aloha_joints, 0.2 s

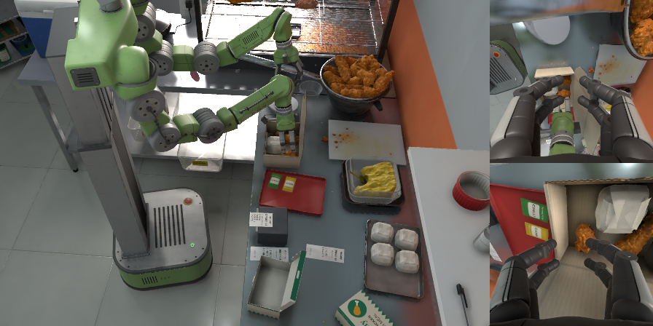R joints -22 12 45 46 113 131 71, 575 -90 87, 10 -31 -95, 23 93 -28, 43, tips 18 -30 147, 18 30 147, -18 29 146, -18 -28 146. L joints -4 17 57 52 132 147 -66, 620 113 238, 19 -20 -96, 94 -25 24, 23, tips 18 19 146, 18 -19 147, -18 -19 146, -18 19 147. Torso joints 668. Base. Camera 225 -1218 1391, 10 63 -77, 99 -16 -1
[-0.073, 0.289, 0.990, 0.902, 2.305, 2.566, -1.146, 0.18, 0.018, 0.019, 0.146, 0.018, -0.019, 0.147, -0.018, -0.019, 0.146, -0.018, 0.019, 0.147, -0.377, 0.215, 0.792, 0.807, 1.965, 2.290, 1.245, 0.34, 0.018, -0.030, 0.147, 0.018, 0.030, 0.147, -0.018, 0.029, 0.146, -0.018, -0.028, 0.146, 0.668, 0.000, 0.000, 0.000]

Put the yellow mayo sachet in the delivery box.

[-0.073, 0.288, 0.990, 0.903, 2.305, 2.566, -1.146, 0.18, 0.018, 0.019, 0.146, 0.018, -0.020, 0.146, -0.018, -0.020, 0.146, -0.018, 0.019, 0.146, -0.340, 0.138, 0.906, 0.806, 1.967, 2.344, 1.007, 0.35, 0.018, -0.030, 0.147, 0.018, 0.030, 0.147, -0.018, 0.030, 0.147, -0.018, -0.030, 0.146, 0.668, 0.000, 0.000, 0.000]
